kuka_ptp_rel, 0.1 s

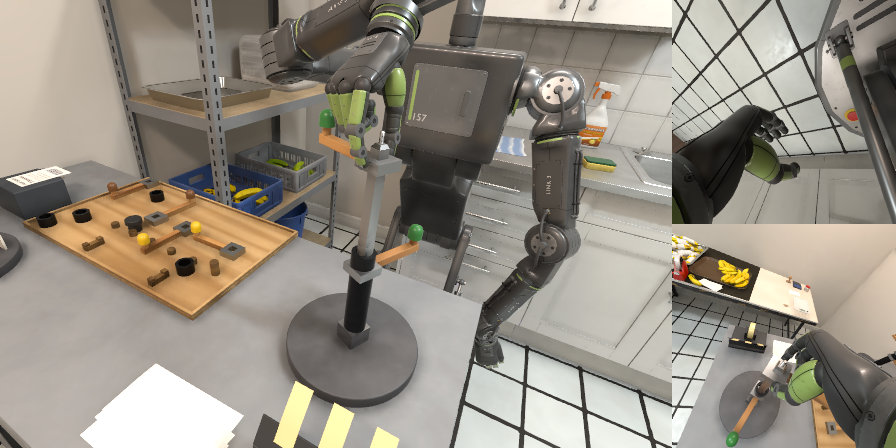R joints 97 11 -69 83 55 -96 86, 571 24 1191, 10 23 -97, 95 -30 3, 21, tips 15 22 124, 16 72 125, 7 45 63, -10 43 56, -22 42 51. L joints 21 21 -119 42 68 -42 67, 43 283 461, -87 5 -50, -47 -39 79, 50, tips 15 -14 125, 21 -79 126, 4 -80 125, -12 -80 122, -28 -82 109. Torso joints 459. Base. Camera 952 160 1327, -78 -37 -51, -47 88 7

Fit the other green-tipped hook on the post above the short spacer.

R: PTP_REL {A1 -2.39, A2 0.66, A3 -1.03, A4 1.50, A5 -1.80, A6 1.24, A7 1.12}
R: GRIP(6.4)
L: GRIP(49.7)
